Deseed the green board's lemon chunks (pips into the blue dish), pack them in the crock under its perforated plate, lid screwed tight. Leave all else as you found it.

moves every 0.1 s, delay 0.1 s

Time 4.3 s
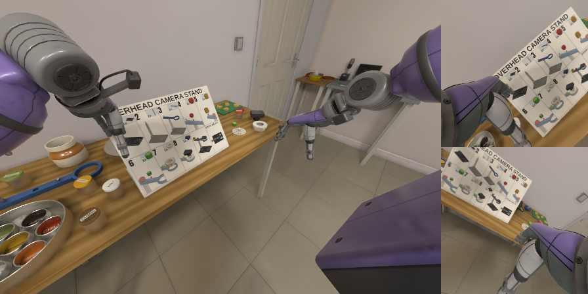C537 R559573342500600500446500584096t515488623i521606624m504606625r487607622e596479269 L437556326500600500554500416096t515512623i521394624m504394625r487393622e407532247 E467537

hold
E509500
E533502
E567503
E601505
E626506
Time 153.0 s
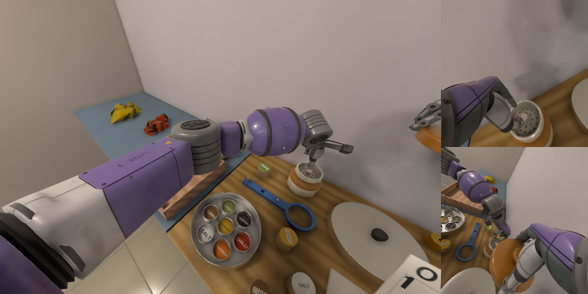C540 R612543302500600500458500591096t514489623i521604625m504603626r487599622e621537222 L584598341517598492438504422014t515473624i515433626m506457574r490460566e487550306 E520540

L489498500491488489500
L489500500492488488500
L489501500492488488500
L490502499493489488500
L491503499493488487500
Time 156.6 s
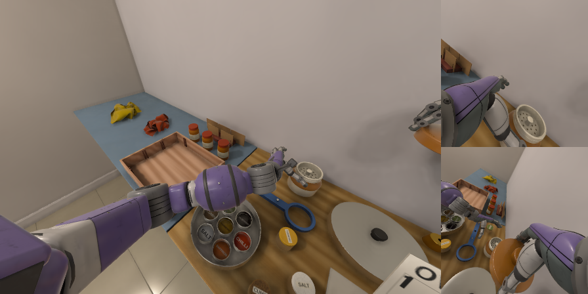C540 R612543302500600500458500591096t515489623i521604625m504603626r487599623e622528216 L570602340586550508508501400096t516536606i521370607m504370608r487369605e458588294 E520540

Re500487493
Re499486494 Le500497499
Re498485494
Re498486494
Re498487494
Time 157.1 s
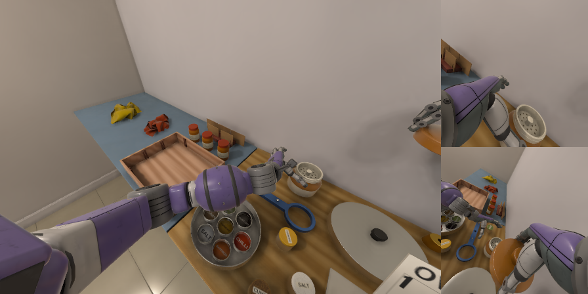C540 R612543302500600500458500591096t515489623i521604625m504603626r487599623e621520212 L570602339586550507508500400096t516536606i521370607m504370608r487369605e458588294 E520540

Re497484494
Re497484495
Re497486496
Re497487497
hold
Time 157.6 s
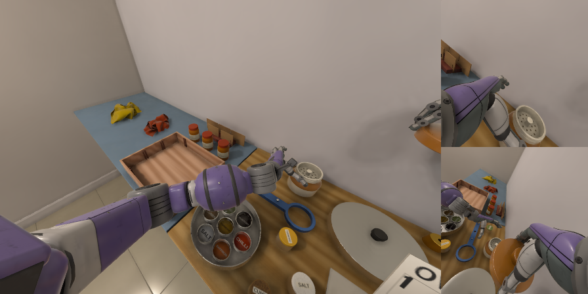C540 R612543302500600500458500591096t515488623i521604625m504603626r487599623e620513210 L570603339586550507508500400096t516536606i521370607m504370608r487369605e458588294 E520540

hold
hold
R496507505500499500500 L505508500t500498502i500502502m500502502r500503502
R492515511500498500500 L511517500t500493507i500508507m500508507r500508507
R488525518500496500500 L515525501500499500500t500491508i500505504m500504504r500506505
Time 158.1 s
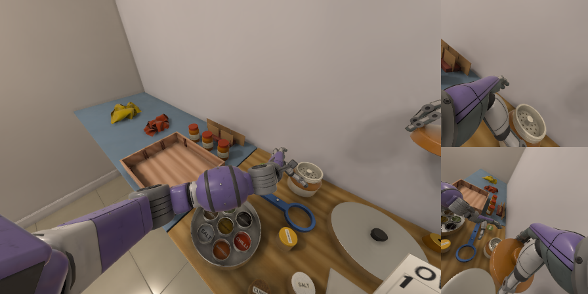C540 R611546304500600500456500590096t515488623i521604625m504603626r487599623e620513212 L572606340586550507508500400096t515534609i521373609m504372610r487372607e461589293 E520540

R484531523500495500500 L517528502t500492505i500505503m500502501r500505504
R481537527500494500500 L518530501500499500500t500502499i500502502m500502502e522507489
R480538528500494500500 L517527501t499500500i500504503m500505504r500504503e521504491
R479540528500494500500 L516524500i500503503e521503491
R480538528501494500500 L514518501500499499500t500497502i500503503m500504503e519501491
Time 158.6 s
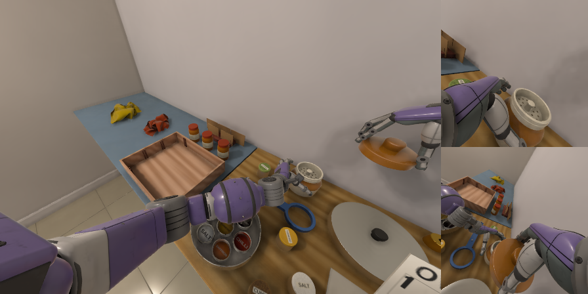C540 R601565318500600499447501585096t514489623i521604625m504603626r487599623e618516225 L581620340586550508509501400096t515529613i521379615m504379616r487379612e472592287 E520540

R480539528501493500500 L513513501t500497502e518500493
R480538528500493500500 L511509501t500491504i500506502m500504501e515499495
R479539529500494500500 Lt501478508i499514505m500508502e509499497
R480537528501494500500 L502501501t501500500i500501500m500501500
R483535525501494500500 Lt500506497i500495498m500497499
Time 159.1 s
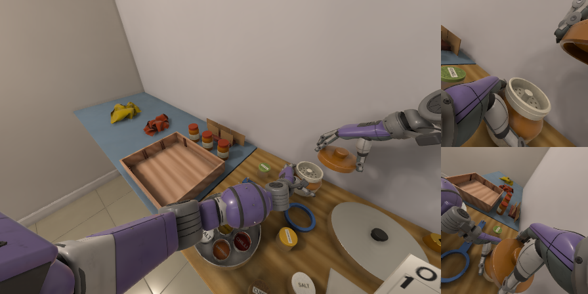C540 R590585333500600499437500578096t514489623i521604625m504603626r487599623e612525244 L586624341587549509510500401096t515515619i521387619m504385618r487380613e478592285 E520540

R486533520500495500500 Lt500513495i500493497m500495499
R491527513 Lt499506497
R494523508501499500500 Lt500501499i500499499
R498518504 Lt500499500
R499517501 Li500501500
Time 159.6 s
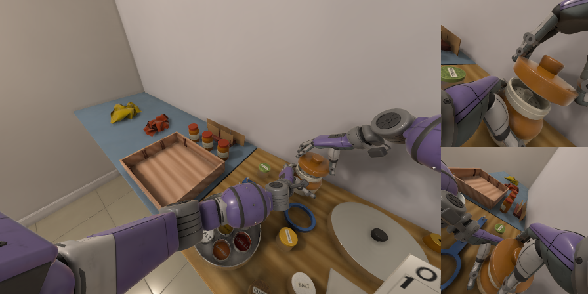C540 R586600340500600500434500575096t514488623i521604625m504603626r487599623e607534252 L586624341587549509510500401096t515526615i521381616m504380617r487380613e478591285 E520540

R500510500t499551501m502478499r501493501
R500503500
hold
hold
R500501500
R500503500
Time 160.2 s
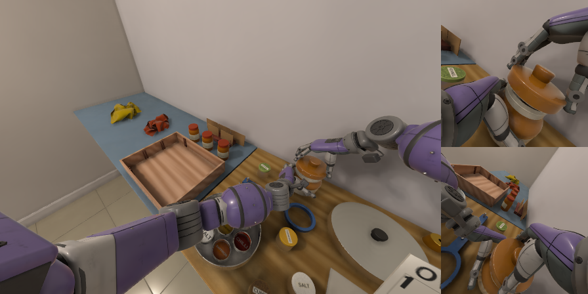C540 R586602340500600500434500575096t514489623i521604625m504603626r487600623e606536253 L586624341587549509510500401096t515526615i521381616m504380617r487380613e478592285 E520540

R500504500
R501504500
R501505501
R500505500
R500505500
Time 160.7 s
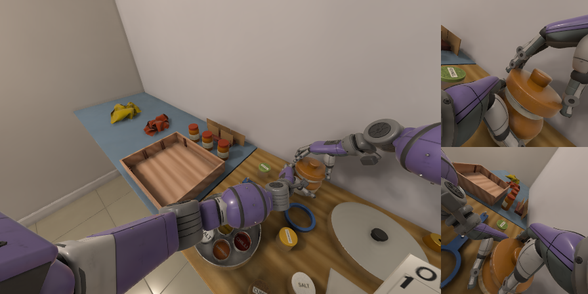C540 R586605340500600500434500575096t514489623i521604625m504603626r487600623e606537253 L586624341587549509510500401096t515526615i521381616m504380617r487380613e478592285 E520540

R500505500
R499505500
R499506499
R500505500t502550501
R500500500
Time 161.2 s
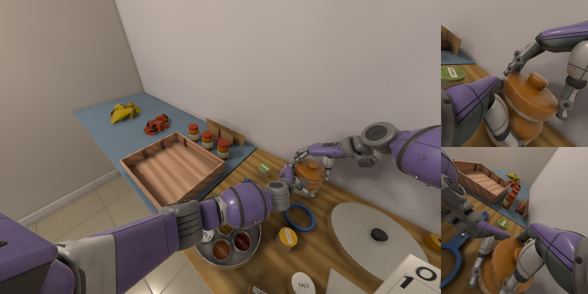C540 R586607340500600500434500575096t513489623i521604625m505604626r487600623e605539254 L586624341587549509510500401096t515526615i521381616m504380617r487380613e478592285 E520540

hold
hold
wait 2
Rt503550501m500477500
Lt500499501i500499500m500501501
Lt500496503i500503502m500505503r500504503
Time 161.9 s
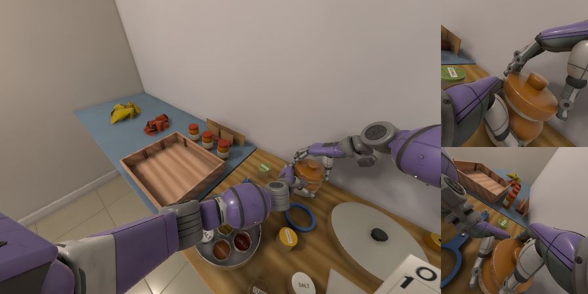C540 R586607340500600499434501575096t514489623i521604625m504604626r487600623e605538254 L586624341587549509510500401096t515526615i521381616m504380617r487380613e478592285 E520540

Lt500495503i500503503
Li500504503m500505503r500505503
Lt500501500i500504503m500504503r500505503
Lt500503498i500506503m500504503r500505503
Li500505503m500505503r500504503
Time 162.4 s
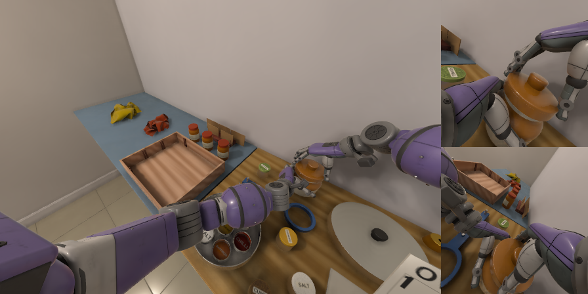C540 R586607340500600499434501575096t515489623i521604625m504603626r487600623e605538254 L586624341587549509510500401096t515522618i521386619m504387622r487386617e478592285 E520540

Li501500500m500505503r500504503
Li500499499m500505502r500505503
R500500500 Lm500505501r500506502
Lt500491504i499507503m500504500
Lt501475508i499516505m500509501
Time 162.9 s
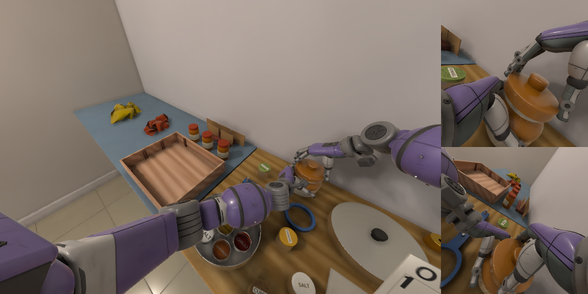C540 R586607340500600499434501575096t516489623i521604625m504603626r487600623e605538254 L586624341587549509510500401096t515525615i521387620m504392624r487393621e478591285 E520540

Rt499551501m501478500 Lt502460509i499525506m500514501
R500500500501507501500 Lt503463506i499525505m500517501
R499500501501517501500 Lt503464504i499526505m500519501r500503500
R499501501501525500500 Lt502462504i499527506m500521502r500505501
R499501502501529500500e501473499 Lr500509502
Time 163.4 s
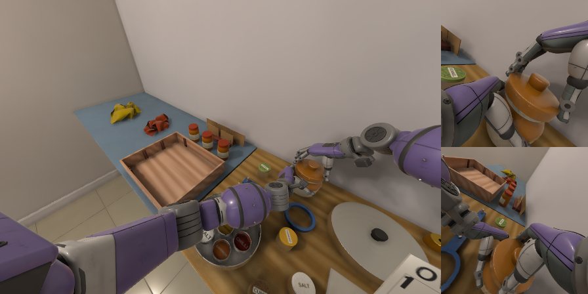C540 R586607340501600499447501585096t514489623i521604625m504603626r487600623e607534251 L586624341587549509510501401096t515514621i521392622m504393624r488395621e478592285 E520540

R499501502501529501500 Lt501463503i499528505r500509502
R499501501501528501500
R499501501501527501500
R499501501500525501500e486477509
R499501501500525501500t504550502e496497503
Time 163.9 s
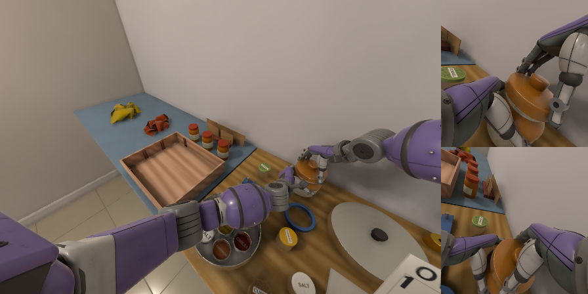C540 R585607340500600499494501600096t512489623i521604625m504604626r487600623e602518256 L586624341587549509510501401096t516514621i521392622m504394625r487396622e478592285 E520540

R500501502501533500500e502514502 Lt500464503m500521501
R500501502501541499500e503526503
R501501503501545499500t506550501r501492501
R501501502500546500500 Lt499465503m500522501r501509502
R500501502500546500500
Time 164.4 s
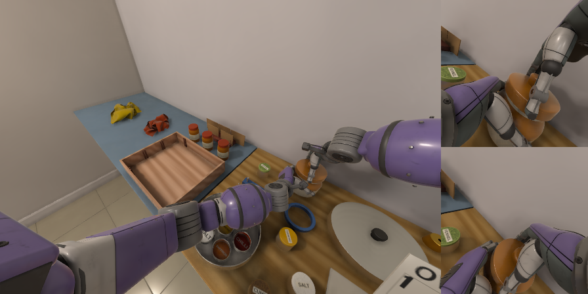C540 R586607342498600500557501582096t513490623i521605625m504604626r487601623e599526260 L586624340587549509510502400096t516514622i521390621m504392625r487395621e477592285 E520540

R500501501500546499500
R500501501500546499500 Lt499467502i499531506m500524501
R501501500500545500500e467512525
R501501500499545500500
R500501500499545500500
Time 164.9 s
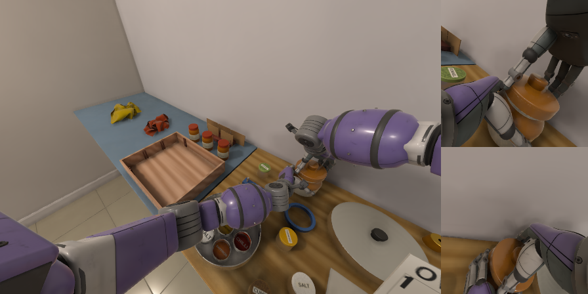C540 R587607342498600501599502514096t516490624i521605624m504604626r487600623e584532273 L586624340587549509510501401096t515512622i521390621m504392625r487394621e478592285 E520540

R500501499499538499500t500549501m501476500r501492501 Lt499469502i499532506
R499501498499528500500
R499500498499516500500
hold
Rt498549501
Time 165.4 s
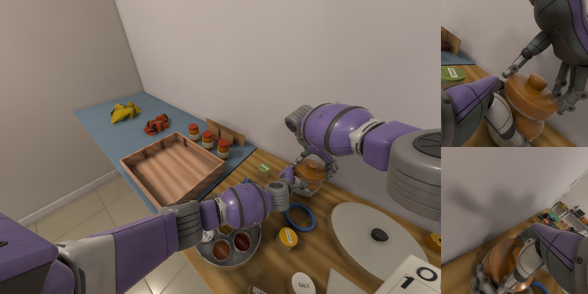C540 R588607342499600501593501464096t517490624i521605624m504604626r487600623e571539278 L586624340587549509510501400096t515513622i521389621m504392625r487394621e478592285 E520540

hold
R498501499t498537503i499484504m501482500r501494501 Lt498469502i499533506m501525501r501511503
Rt499512503i500495502m500494501r500498500
Rt500499500i500501500m500501500r500501500
Rt500499500m500501500r500501500
Rt500499500i500502499m500502499r500502500
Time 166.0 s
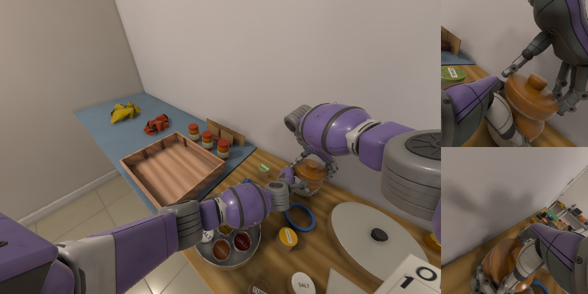C540 R588607342500600501593501464096t517487623i521607624m504606626r487601623e571539278 L586624341587549509510501401096t515513622i521389621m504392625r487394622e478592285 E520540

Rt500499499i499502498m500502498r500503500
Rt500494497i499508495m500506496r500508497
Rt499491495i499509493m500508495r500511495
Ri500511492r500510495
Rt499497497i500505495r501507496
